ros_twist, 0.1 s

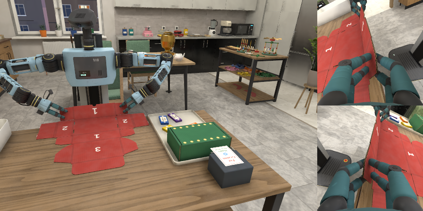R 362 -163 847, 2 83 -56, 94 18 30, 0, tips 18 -10 130, 19 3 128, -19 7 131, -19 -7 130. L 362 165 847, 2 -82 -57, -94 18 -29, 0, tips 19 10 130, 19 -3 128, -19 -9 131, -19 6 130. Base. Camera 1531 31 1371, -88 27 -40, 28 96 2

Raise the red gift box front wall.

right_twist: {linear: {x: 0.015, y: 0.000, z: -0.003}, angular: {x: -0.12, y: 0.88, z: -0.46}}
right_gripper: {position: 0.000}
right_thumb: {thumb_x: 0.000, thumb_y: 0.000, thumb_z: 0.000}
right_index: {index_x: 0.000, index_y: 0.000, index_z: 0.000}
right_middle: {middle_x: 0.000, middle_y: 0.000, middle_z: 0.000}
right_ring: {ring_x: 0.000, ring_y: 0.000, ring_z: 0.000}
left_twist: {linear: {x: 0.013, y: -0.004, z: -0.001}, angular: {x: 0.09, y: 0.88, z: 0.44}}
left_gripper: {position: 0.000}
left_thumb: {thumb_x: 0.000, thumb_y: 0.000, thumb_z: 0.000}
left_index: {index_x: 0.000, index_y: 0.000, index_z: 0.000}
left_middle: {middle_x: 0.000, middle_y: 0.000, middle_z: 0.000}
left_ring: {ring_x: 0.000, ring_y: 0.000, ring_z: 0.000}
cmd_vel: {linear: {x: 0.000, y: 0.000}, angular: {z: 0.00}}
